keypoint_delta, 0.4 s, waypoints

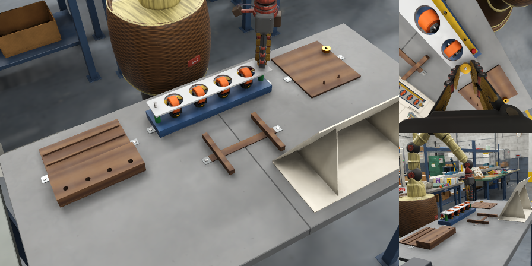R 151 878 1116, 1 100 -1, 14 1 99, 27. Camera 992, -4 73 68, 100 5 0

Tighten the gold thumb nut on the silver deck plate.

R499501500472500529525499473
